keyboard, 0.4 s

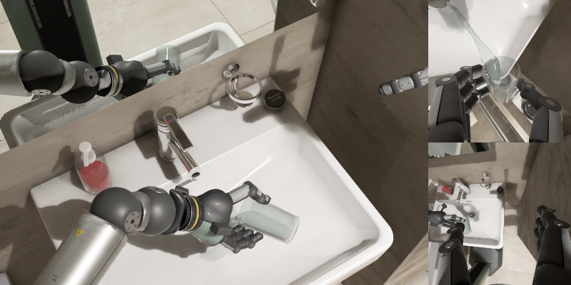R 325 691 557, -42 81 41, 80 11 59, 126, tips 0 -75 145, 23 74 147, 0 74 147, -23 74 147. L 77 962 425, 74 63 23, 39 -68 62, 54, tips 0 39 145, 23 -37 147, 0 -32 147, -23 -24 147. Camera 1048, 0 85 52, 100 0 0

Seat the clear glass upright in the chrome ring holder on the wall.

L> a8 f1 w4 k6 l10 x15
